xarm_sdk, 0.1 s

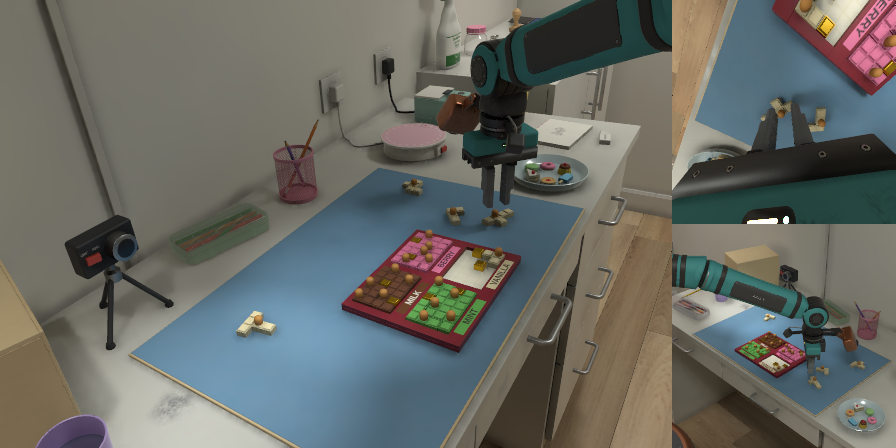R 623 -374 64, -1 1 -100, 61 79 0, 20. Camera 261 430 527, 59 -64 -50, -77 -64 -9
arm.set_servo_cartesian([623.4, -374.3, 64.1, 179.9, -0.5, 142.5])
arm.set_gripper_position(155)

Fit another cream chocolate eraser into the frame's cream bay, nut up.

arm.set_servo_cartesian([632.2, -391.8, 60.4, 179.7, -0.1, 150.0])
